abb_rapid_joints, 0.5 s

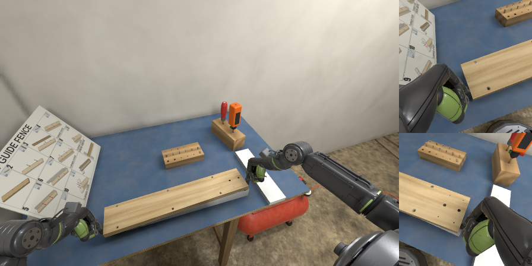R joints -12 59 7 100 73 -60 18, 399 -403 859, -13 42 -90, 97 -13 -20, 0, tips 21 44 80, 17 49 125, 6 43 75, -10 40 67, -22 39 60. L joints 19 22 -21 104 38 -81 32, 462 112 858, -24 -39 -89, -97 11 22, 0, tips 21 -44 80, 17 -47 124, 6 -44 75, -10 -40 66, -22 -38 59. Torso joints 467. Base. Camera 98 -41 1448, 69 -35 -63, -45 -89 0
T_ROB_R: MoveAbsJ [-11.9,58.7,7.5,100.2,73.4,-59.8,18.5], vmax, fine, tool0;
T_ROB_R: g_MoveTo 0.0;
T_ROB_R: Set_thumb [21.3,44.1,80.5];
T_ROB_R: Set_index [16.9,49.3,125.0];
T_ROB_R: Set_middle [6.3,43.3,74.7];
T_ROB_R: Set_ring [-10.0,40.0,66.6];
T_ROB_R: Set_little [-22.1,38.9,59.5];
T_ROB_L: MoveAbsJ [19.2,21.7,-21.0,104.1,38.2,-81.3,32.1], vmax, fine, tool0;
T_ROB_L: g_MoveTo 0.0;
T_ROB_L: Set_thumb [20.6,-43.8,80.5];
T_ROB_L: Set_index [17.4,-46.7,124.1];
T_ROB_L: Set_middle [6.1,-43.6,74.7];
T_ROB_L: Set_ring [-9.8,-40.2,66.4];
T_ROB_L: Set_little [-22.3,-38.5,59.4];
Set_torso [467.1];
Set_base [0.0,0.0,0.0];

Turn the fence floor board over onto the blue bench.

T_ROB_R: MoveAbsJ [-12.2,60.8,10.1,103.4,75.7,-62.2,21.2], vmax, fine, tool0;
T_ROB_R: Set_thumb [21.2,44.0,80.4];
T_ROB_R: Set_index [17.1,47.3,124.7];
T_ROB_R: Set_middle [6.3,43.1,74.6];
T_ROB_R: Set_ring [-9.5,40.4,67.4];
T_ROB_R: Set_little [-22.4,38.7,60.0];
T_ROB_L: MoveAbsJ [22.5,21.0,-20.8,105.7,39.9,-85.2,34.1], vmax, fine, tool0;
T_ROB_L: Set_thumb [20.5,-44.2,80.5];
T_ROB_L: Set_index [17.3,-49.2,125.3];
T_ROB_L: Set_middle [6.1,-43.0,74.9];
T_ROB_L: Set_ring [-9.9,-40.3,66.7];
T_ROB_L: Set_little [-21.8,-38.4,60.1];
